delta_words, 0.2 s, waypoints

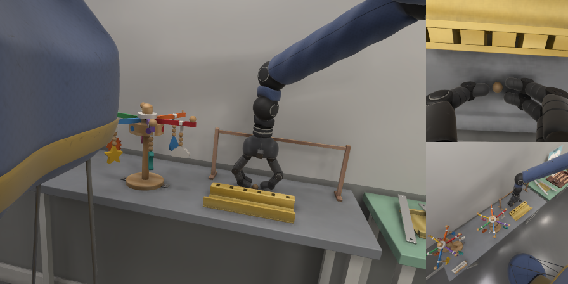R 174 392 952, 2 100 7, -97 0 23, 27, tips 0 -25 159, 15 24 160, -15 24 160. Base. Camera 404, 2 26 97, 100 -9 0

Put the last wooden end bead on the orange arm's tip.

R down 9 away 1 tipaway 0 close 10t500504500i500495500m500496500 B500500500
